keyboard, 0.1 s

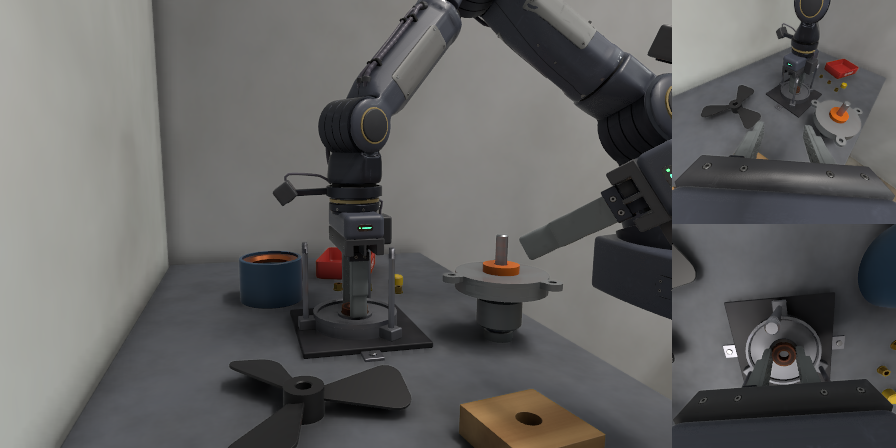R 22 198 614, 0 100 0, -19 0 98, 32. L 186 79 420, -64 53 55, 65 0 76, 56. Base. Camera 235, 0 15 99, 100 1 0

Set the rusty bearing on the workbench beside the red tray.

R> a1 r2 x32
